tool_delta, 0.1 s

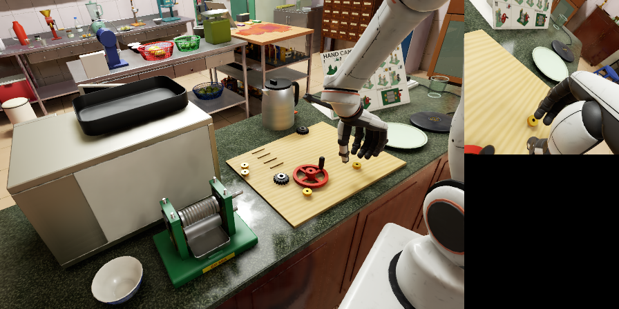R 339 539 749, 0 100 -2, 81 1 59, 35, tips 21 38 176, 30 95 178, 6 95 178, -18 95 173, -39 98 155. Base. Camera 626, -5 56 83, 100 9 0

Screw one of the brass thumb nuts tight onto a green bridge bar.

R497534516498501500500t500500500i500499499m500500500r500500500l500500500 B500500500
